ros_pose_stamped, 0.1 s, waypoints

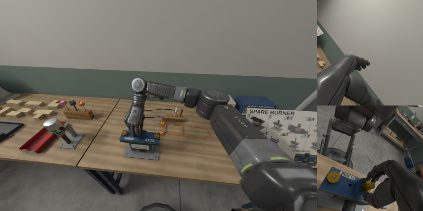R 426 -17 996, 0 0 -100, -86 51 0, 21, tips 15 29 124, 23 65 125, 6 65 125, -9 40 63, -21 39 57. L 334 185 1447, 71 -70 -8, -70 -68 -19, 96, tips 15 12 123, 21 -106 124, 4 -106 125, -13 -107 122, -28 -104 102. Base. Head -15 38. Camera 84 -21 1428, 75 -21 -63, -26 -97 1
right_pose: {position: {x: 0.4258, y: -0.0166, z: 0.9959}, orientation: {x: -0.495, y: 0.869, z: 0.000, w: 0.002}}
right_gripper: {position: 0.0210}
right_thumb: {thumb_x: 0.0151, thumb_y: 0.0290, thumb_z: 0.1239}
right_index: {index_x: 0.0232, index_y: 0.0653, index_z: 0.1247}
right_middle: {middle_x: 0.0059, middle_y: 0.0646, middle_z: 0.1248}
right_ring: {ring_x: -0.0095, ring_y: 0.0404, ring_z: 0.0634}
right_little: {little_x: -0.0208, little_y: 0.0389, little_z: 0.0573}
left_pose: {position: {x: 0.3335, y: 0.1850, z: 1.4470}, orientation: {x: 0.649, y: -0.346, z: 0.648, w: 0.197}}
left_gripper: {position: 0.0960}
left_thumb: {thumb_x: 0.0150, thumb_y: 0.0120, thumb_z: 0.1231}
left_index: {index_x: 0.0211, index_y: -0.1056, index_z: 0.1242}
left_middle: {middle_x: 0.0040, middle_y: -0.1062, middle_z: 0.1253}
left_ring: {ring_x: -0.0126, ring_y: -0.1069, ring_z: 0.1215}
left_little: {little_x: -0.0281, little_y: -0.1044, little_z: 0.1022}
base: {forward: 0.0000, left: 0.0000, turn_left: 0.000}
head: {pan: -0.262, tilt: 0.662}

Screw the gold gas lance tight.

right_pose: {position: {x: 0.4249, y: -0.0160, z: 0.9959}, orientation: {x: -0.231, y: 0.973, z: -0.002, w: 0.001}}
right_gripper: {position: 0.0069}
right_thumb: {thumb_x: 0.0162, thumb_y: 0.0408, thumb_z: 0.1210}
right_index: {index_x: 0.0224, index_y: 0.0600, index_z: 0.1237}
right_middle: {middle_x: 0.0058, middle_y: 0.0589, middle_z: 0.1227}
right_ring: {ring_x: -0.0104, ring_y: 0.0403, ring_z: 0.0590}
right_little: {little_x: -0.0198, little_y: 0.0389, little_z: 0.0543}
left_pose: {position: {x: 0.3337, y: 0.1854, z: 1.4470}, orientation: {x: 0.649, y: -0.347, z: 0.648, w: 0.196}}
base: {forward: 0.0000, left: 0.0001, turn_left: 0.001}
head: {pan: -0.256, tilt: 0.661}
